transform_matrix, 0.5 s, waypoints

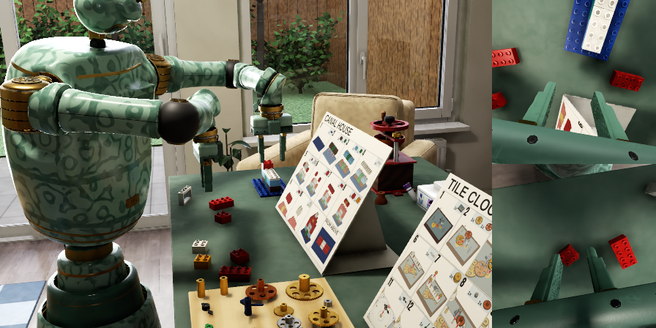R 304 128 100, -1 -1 -100, -59 81 0, 33. L 418 323 131, -1 1 -100, 84 54 0, 48. Base. Camera 954 -1144 560, -37 89 -27, 93 38 -4
right matrix: -0.810 -0.586 -0.005 0.304 -0.586 0.810 -0.005 0.128 0.007 -0.001 -1.000 0.100; gripper: 0.033
left matrix: -0.544 0.839 -0.009 0.418 0.839 0.544 0.007 0.323 0.010 -0.004 -1.000 0.131; gripper: 0.048
base: 0.000 0.000 0.000

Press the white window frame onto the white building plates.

left matrix: -0.544 0.839 -0.007 0.418 0.839 0.544 0.006 0.323 0.009 -0.003 -1.000 0.131
base: 0.014 -0.024 0.172
